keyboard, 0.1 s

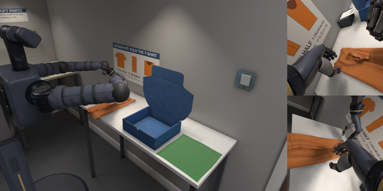R -196 632 1209, -1 100 9, -10 -9 99, 37, tips 15 21 124, 21 73 125, 4 73 125, -13 74 121, -28 75 109. L -171 632 1401, 9 100 -1, -99 9 3, 37, tips 15 -21 124, 21 -73 125, 4 -73 125, -13 -74 122, -28 -75 109. Base. Camera 1549, 1 44 90, 100 -1 0

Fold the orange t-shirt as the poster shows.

R> d12 w6 e1 L> a4 w7 l1 x1
